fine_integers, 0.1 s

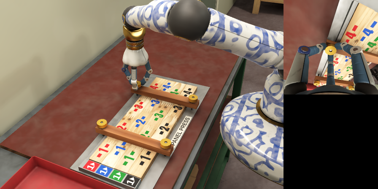R 559 -13 73, 0 0 -100, -98 20 0, 27, tips 0 -21 146, 18 10 146, -19 10 146. Base. Camera 89 854 722, 38 -72 -58, -90 -44 -3
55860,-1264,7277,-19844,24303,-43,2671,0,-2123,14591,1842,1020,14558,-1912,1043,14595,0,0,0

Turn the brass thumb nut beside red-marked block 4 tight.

55832,-1230,7391,-19860,24282,-36,2895,0,-2263,14593,1964,1086,14572,-2039,1154,14596,-5,-6,2
